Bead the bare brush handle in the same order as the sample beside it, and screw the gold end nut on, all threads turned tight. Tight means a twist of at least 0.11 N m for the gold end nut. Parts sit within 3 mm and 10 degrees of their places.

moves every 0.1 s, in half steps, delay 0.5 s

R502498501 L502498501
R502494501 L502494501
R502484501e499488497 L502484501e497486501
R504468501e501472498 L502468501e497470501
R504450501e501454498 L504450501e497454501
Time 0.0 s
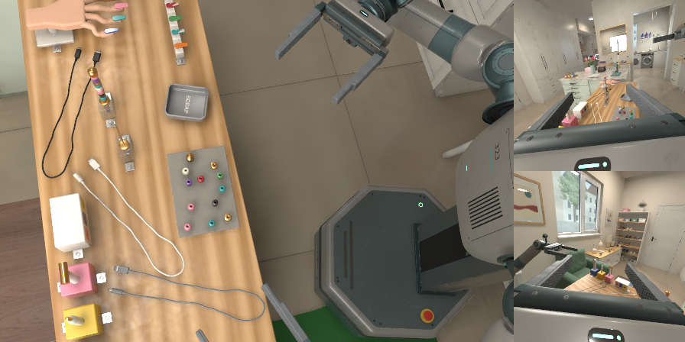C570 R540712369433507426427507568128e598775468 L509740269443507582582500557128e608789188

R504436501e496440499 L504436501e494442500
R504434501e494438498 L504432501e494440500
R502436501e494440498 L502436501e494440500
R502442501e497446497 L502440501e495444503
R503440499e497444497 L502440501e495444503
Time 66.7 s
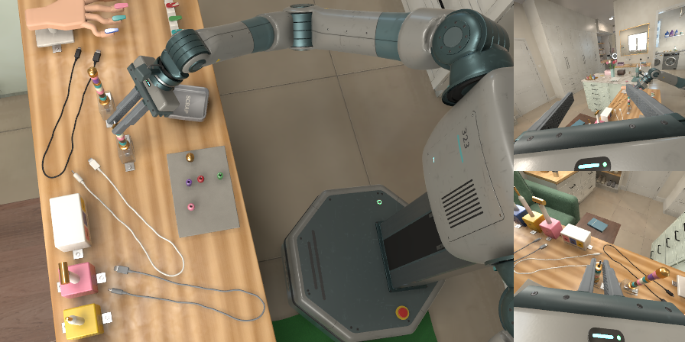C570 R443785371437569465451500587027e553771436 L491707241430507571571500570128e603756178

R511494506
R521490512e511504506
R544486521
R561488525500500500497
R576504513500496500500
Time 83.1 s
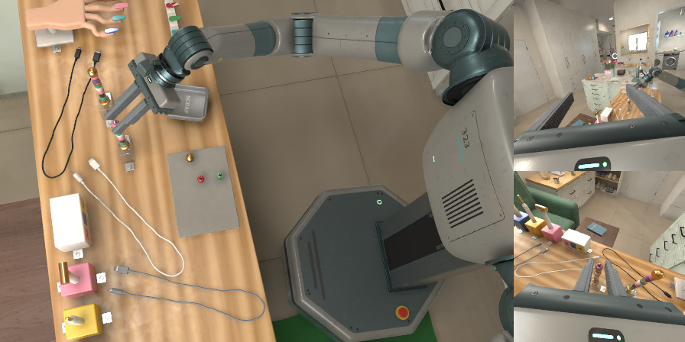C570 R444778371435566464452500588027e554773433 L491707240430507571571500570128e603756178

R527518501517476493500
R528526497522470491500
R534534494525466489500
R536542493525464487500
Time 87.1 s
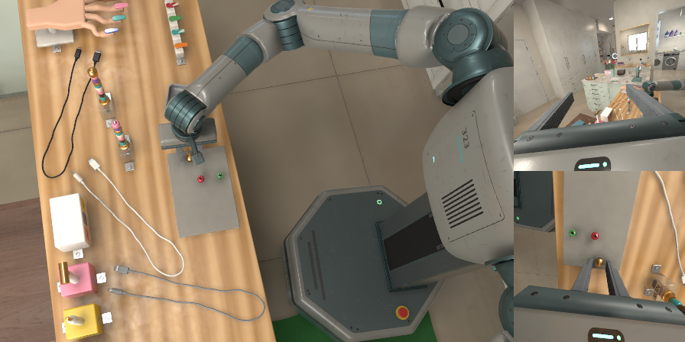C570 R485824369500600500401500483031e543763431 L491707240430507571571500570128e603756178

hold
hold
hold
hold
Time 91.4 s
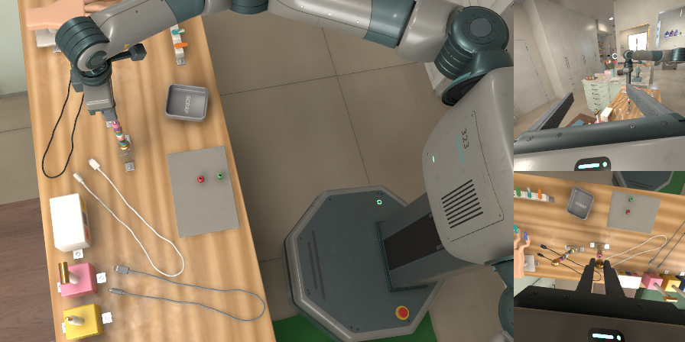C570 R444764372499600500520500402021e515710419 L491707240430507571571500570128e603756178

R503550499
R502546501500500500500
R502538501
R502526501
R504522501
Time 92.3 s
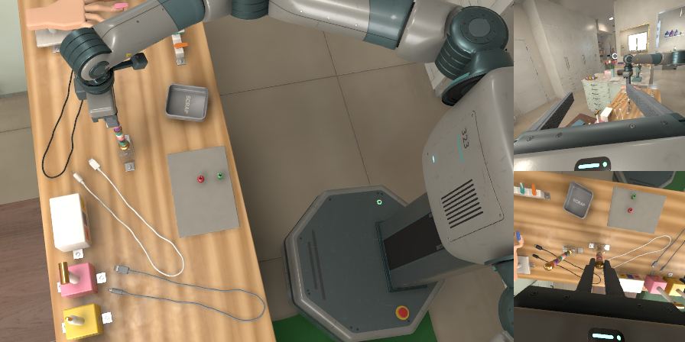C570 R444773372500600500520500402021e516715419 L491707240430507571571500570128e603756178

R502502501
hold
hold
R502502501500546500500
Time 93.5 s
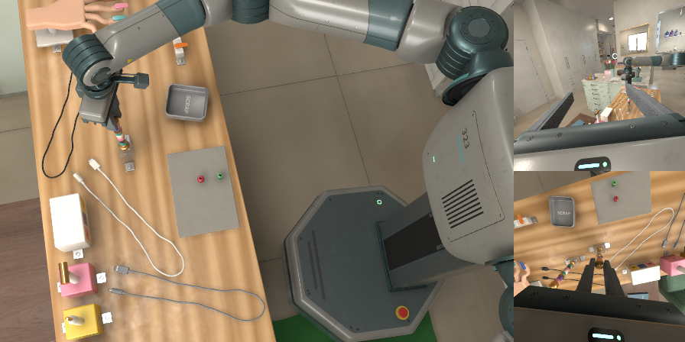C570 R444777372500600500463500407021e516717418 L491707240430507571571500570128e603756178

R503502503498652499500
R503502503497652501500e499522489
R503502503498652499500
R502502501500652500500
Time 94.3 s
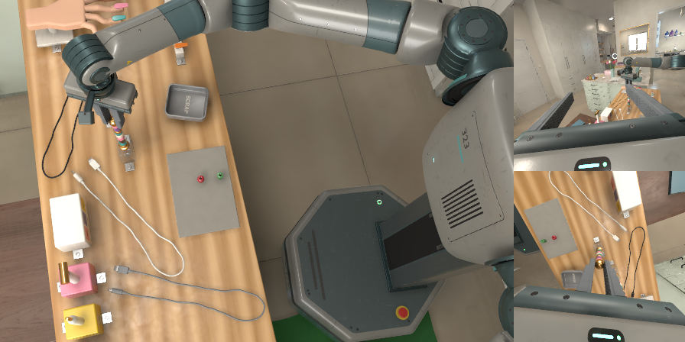C570 R444777372500600500411500545021e516722417 L491707240430507571571500570128e603756178

R504502501498652499500
R504502501498652499500
R504502501498652499500
R502502501500652500500
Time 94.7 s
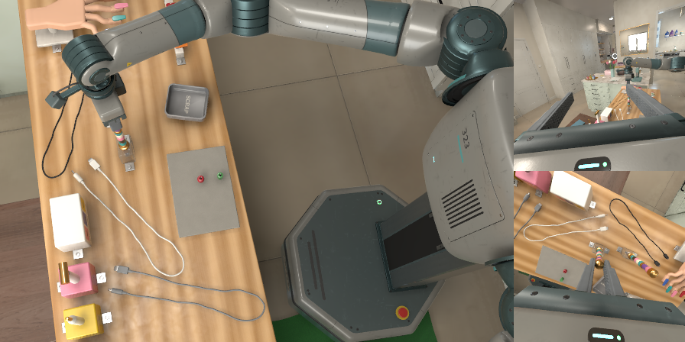C570 R444777372500600500473500596021e516725415 L491707240430507571571500570128e603756178

R501502503500652500500
R501502503500652500500
R503502503500652500500e503528473
R504502501500652500500
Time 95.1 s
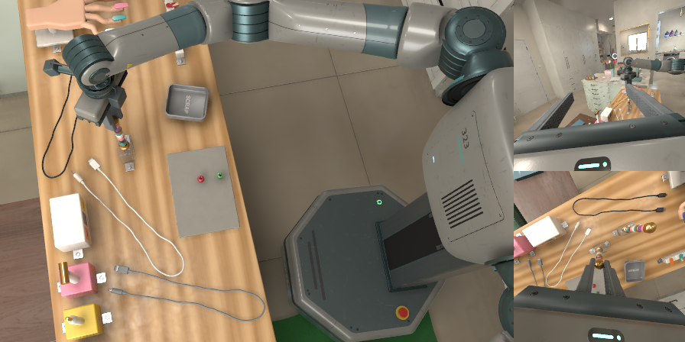C570 R444777372500600500562500579021e517729413 L491707240430507571571500570128e603756178

R504502501500646500500
R503502503500606500500
R501502503500562500500
hold
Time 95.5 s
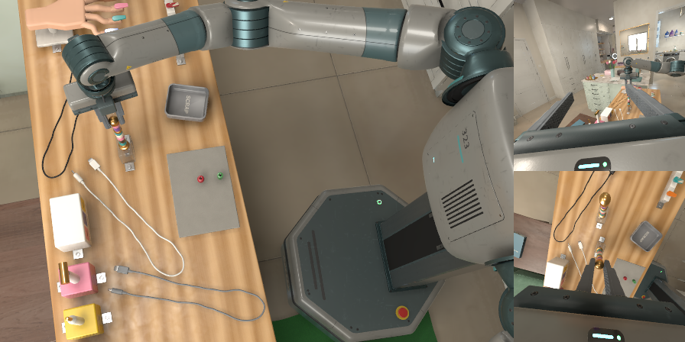C570 R444777372500600500598500517021e517732411 L491707240430507571571500570128e603756178

hold
hold
hold
R503502503500500500510
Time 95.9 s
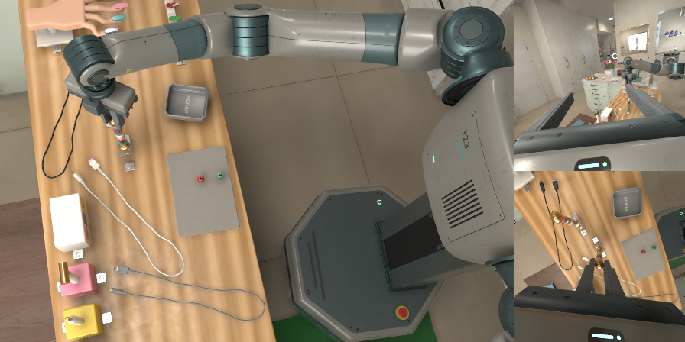C570 R444777372500600500588500453021e517735408 L491707240430507571571500570128e603756178

R503502503500500500509
hold
hold
R502496501499476502500e496482511
R502496501499432502500e491452533
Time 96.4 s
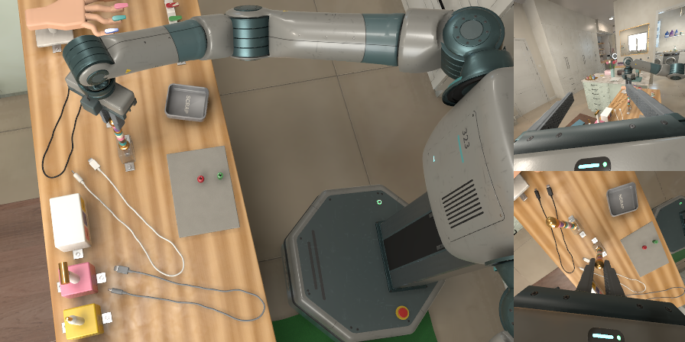C570 R444777372500600500587500451021e517735407 L491707240430507571571500570128e603756178

R501496503500390500500e490434541
R503498503500364500500
R505498504499356497500
R503498503498352499500
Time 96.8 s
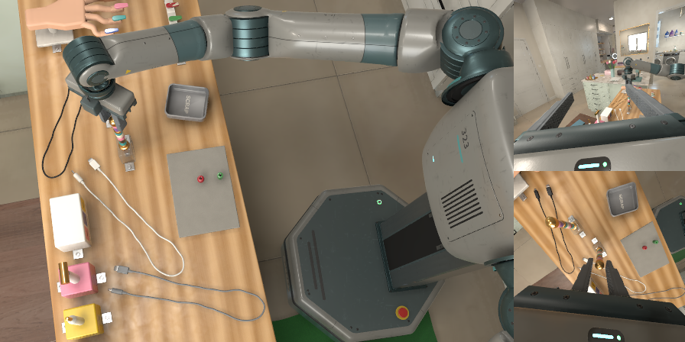C570 R444777372500600500588500453031e517735408 L491707240430507571571500570128e603756178

R502498501498352499500
R502498501500352500500
R502498501500352500500
R504498501500352500500
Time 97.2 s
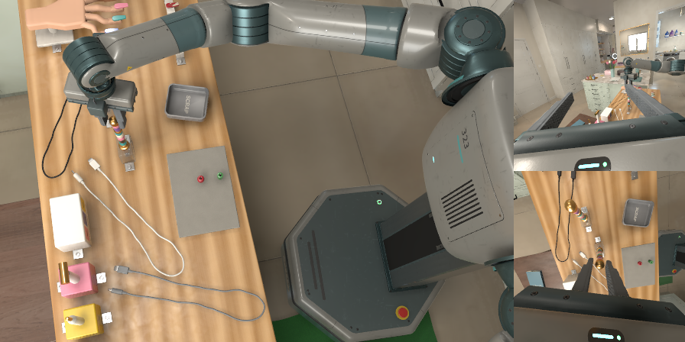C570 R444777372500600501600500507030e516727414 L491707240430507571571500570128e603756178

R503498503500352500500
R501496503497352501500
R504498501500350500500
R504498501500350500500
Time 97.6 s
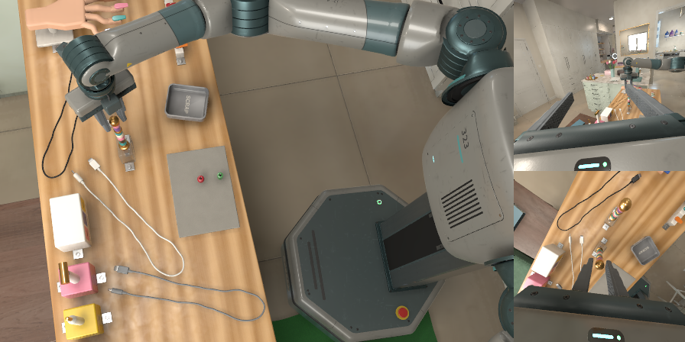C570 R444777372500600500563500578030e516723416 L491707240430507571571500570128e603756178

R502498501500350500500
R501498503500352500500
R501498503500352500500
R503498503500352500500
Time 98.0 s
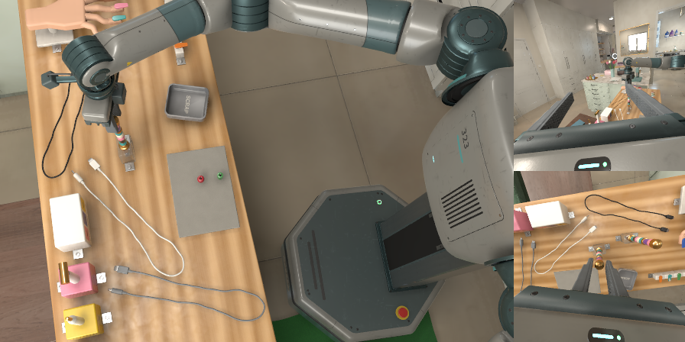C570 R444777372500600500476500597030e516720417 L491707240430507571571500570128e603756178

R503498503500352500500
R504498501500352500500e497496495
R502498501500352500500
R502498501500352500500
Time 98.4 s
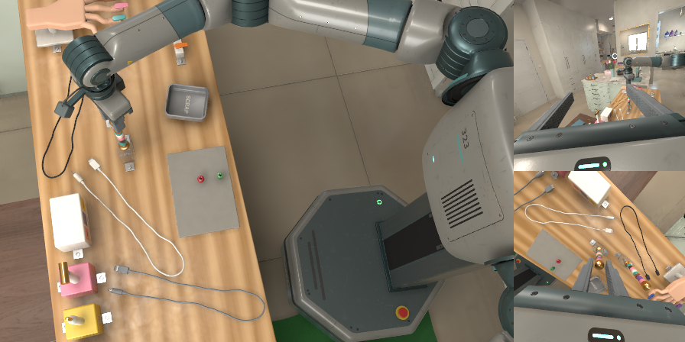C570 R444777372500600500412500548030e516718418 L491707240430507571571500570128e603756178

R502498501500352500500
R502498501500352500500
R504498501500350500500
R504498501500350500500
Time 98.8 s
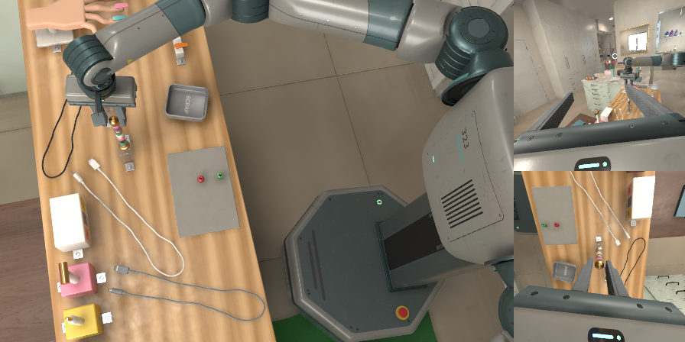C570 R444777372500600500402500479030e516716419 L491707240430507571571500570128e603756178

R501498503500376500500
R501498503500420500500
hold
hold
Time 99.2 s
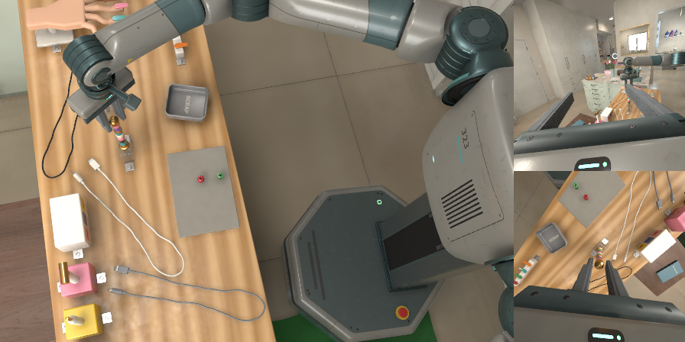C570 R444777372500600500449500414030e516715419 L491707240430507571571500570128e603756178

R504498501500498500470
hold
R504498501500500500500
hold
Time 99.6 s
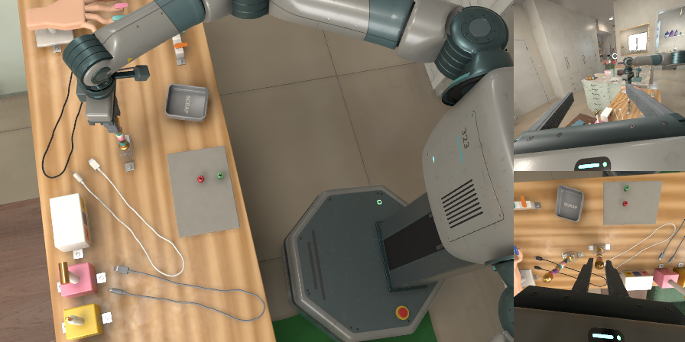C570 R444777372500600500510500401030e516713419 L491707240430507571571500570128e603756178

R503498503500524500500
R503498503500570500500
R503498503500612500500
R502498501500638500500
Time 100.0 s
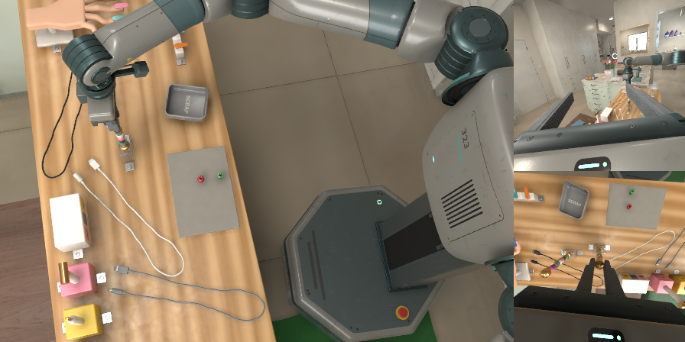C570 R444777372500600500513500401021e516713419 L491707240430507571571500570128e603756178

R502498501500646500500
R502498501500650500500
R504498501498650499500
R504498501498652499500e499518489
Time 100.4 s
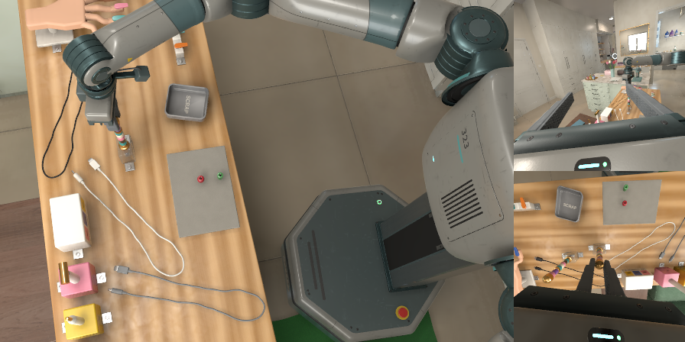C570 R444777372500600500484500401021e516714420 L491707240430507571571500570128e603756178

R504498501498652499500
R502498501498652499500
R502498501500650500500
R502498501500650500500
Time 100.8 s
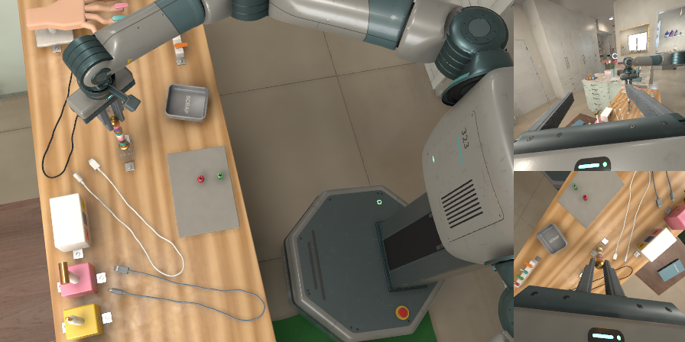C570 R444777372500600500412500453021e516715419 L491707240430507571571500570128e603756178

R502498501500650500500
R504498501498652499500
R504498501499652502500
R504498501499650502500
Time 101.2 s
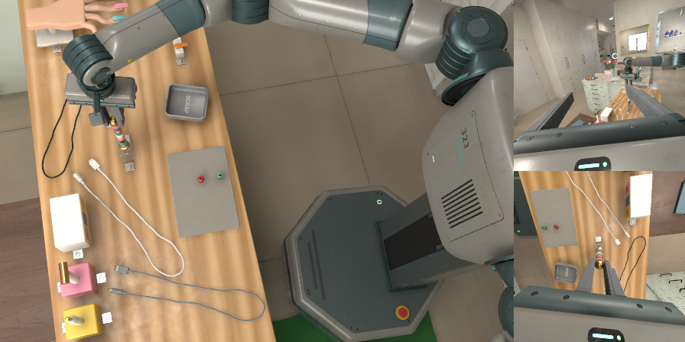C570 R444777372500600500403500524021e516717418 L491707240430507571571500570128e603756178

R502498501500650500500
R501498503498650499500e501522485
R502498501498652499500
R502498501499652502500
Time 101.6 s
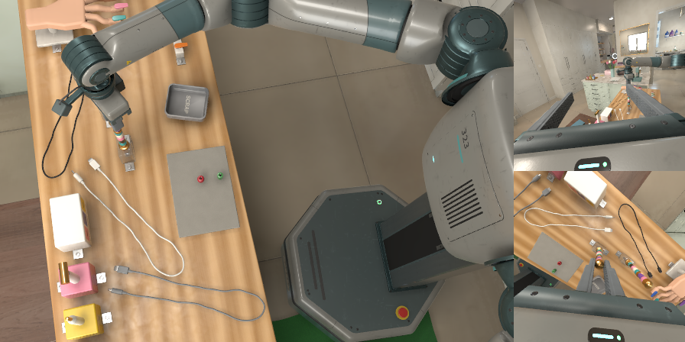C570 R444777372500600500462500592021e516719418 L491707240430507571571500570128e603756178

R502498501500650500500
R502498501500650500500
R502498501499650502500
R504498501499652502500
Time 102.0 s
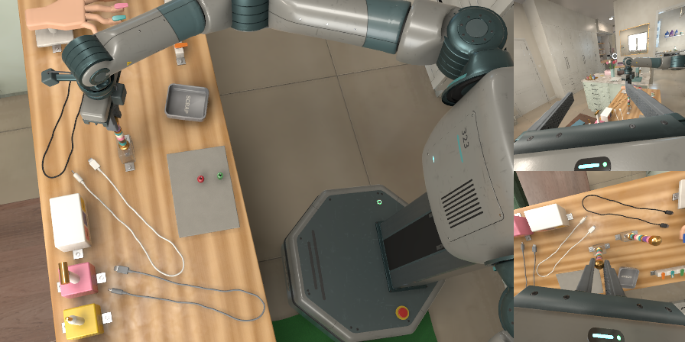C570 R444777372500600500533500594021e516722416 L491707240430507571571500570128e603756178

R502498501499652502500
R501498503497652501500
R501498503500626500500
R502498501500582500500
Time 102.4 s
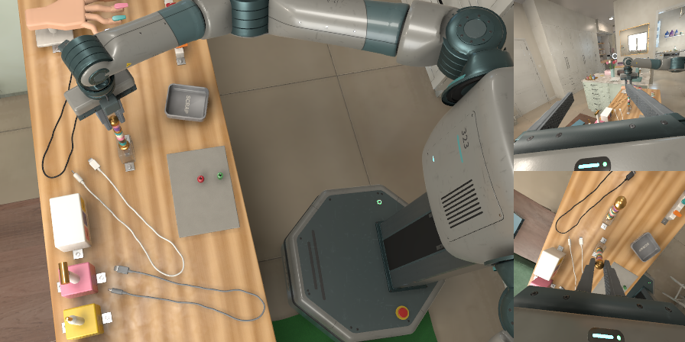C570 R444777372500600500596500529021e516725415 L491707240430507571571500570128e603756178

hold
hold
hold
hold
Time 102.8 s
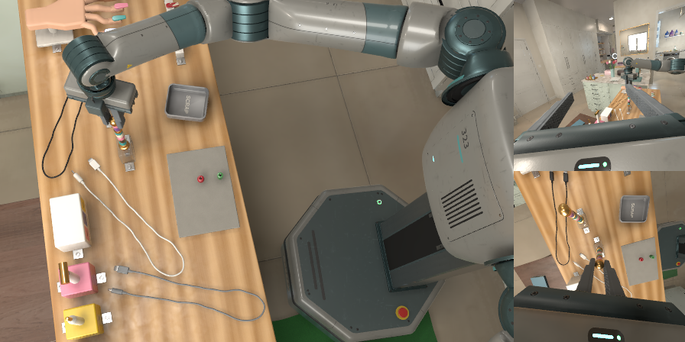C570 R444777372500600500591500459021e517728414 L491707240430507571571500570128e603756178

R503498503499500502510
R503498503499500502509
hold
hold
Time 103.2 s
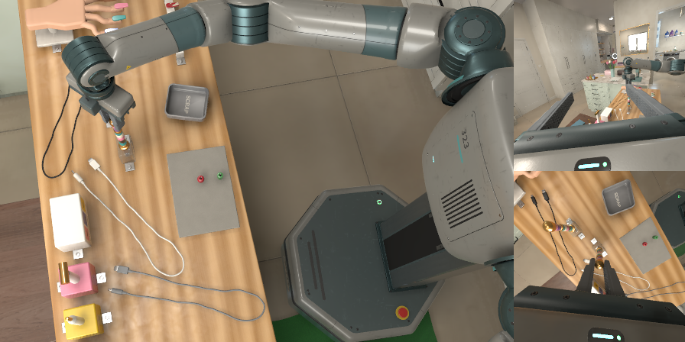C570 R444777372500600500583500444021e516728413 L491707240430507571571500570128e603756178

R502498501498492499500
R502498501500454500500
R502498501500408500500
R503498503500372500500
R501498503500356500500e496482501
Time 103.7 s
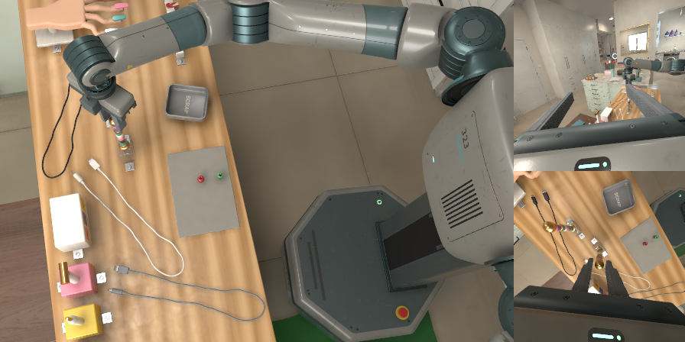C570 R444777372499600500583501444030e517729413 L491707240430507571571500570128e603756178

R501498503500350500500
R504498501500350500500
R504498501500350500500
R502496501500350500500
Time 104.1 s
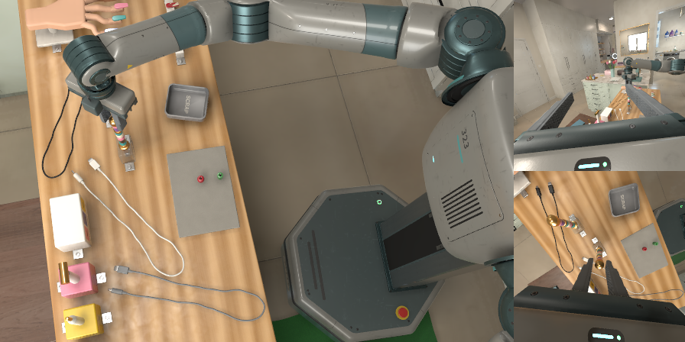C570 R444777372500600500595500470030e516727414 L491707240430507571571500570128e603756178

R501498503500348500500
R501498503500348500500
R502498501499348502500
R504498501499350502500
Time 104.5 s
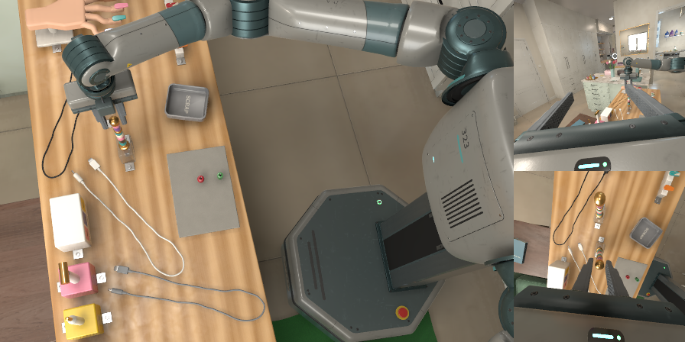C570 R444777372500600500581500558030e516724416 L491707240430507571571500570128e603756178

R504498501500350500500
R503498503500350500500
R501498503500350500500
R501498503500350500500
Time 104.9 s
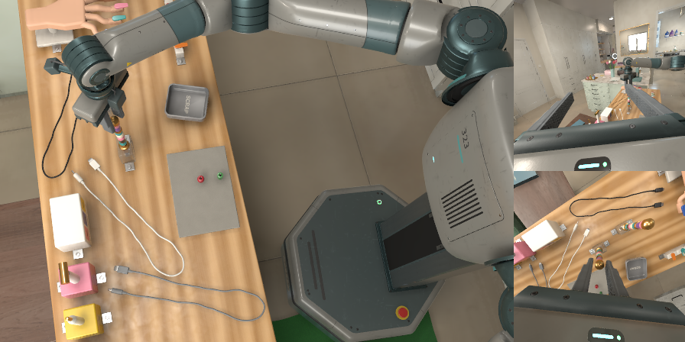C570 R444777372500600500511500599030e516721417 L491707240430507571571500570128e603756178

R502498501500350500500e496496492
R504498501500348500500
R504498501500348500500
R503498503500348500500
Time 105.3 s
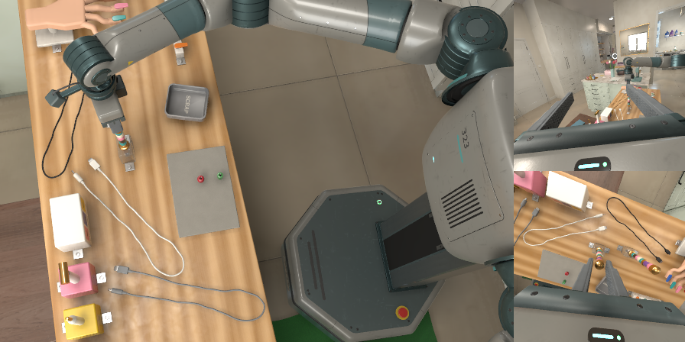C570 R444777372500600500434499575030e516718418 L491707240430507571571500570128e603756178

R501496503500350500500
R502496501500350500500
R502498501500350500500
R504498501500350500500
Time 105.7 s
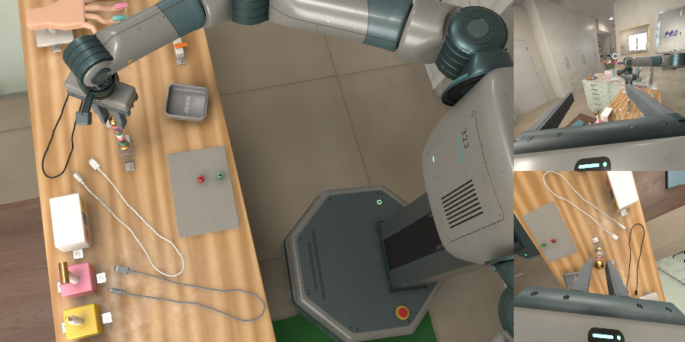C570 R444777372500600500400500501030e516717419 L491707240430507571571500570128e603756178

R504498501500350500500
R501498503500356500500
R501498503500394500500
hold
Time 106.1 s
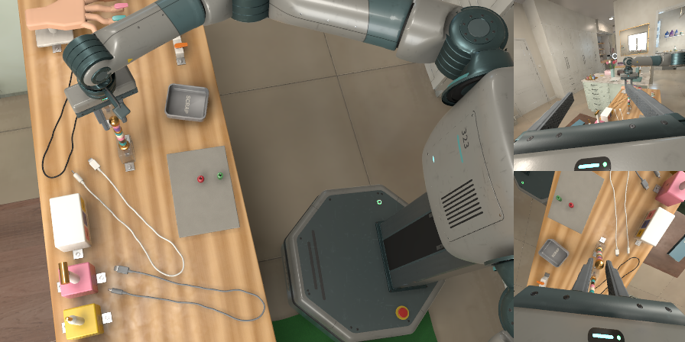C570 R444777372500600500424500434030e516715419 L491707240430507571571500570128e603756178

hold
R504498501500494500470
hold
hold
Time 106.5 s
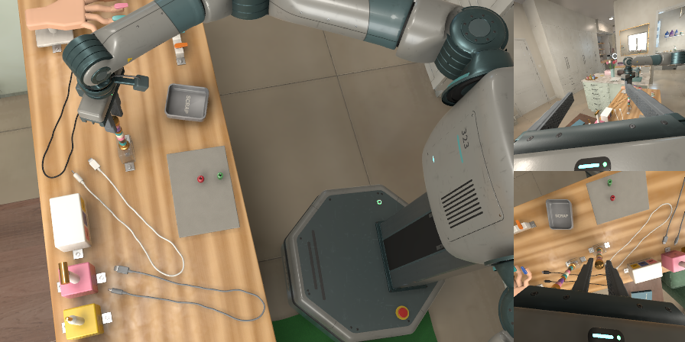C570 R444777372500600500496500400030e515713419 L491707240430507571571500570128e603756178

hold
R502498501500508500500
R502498501500548500500
R502498501500592500500
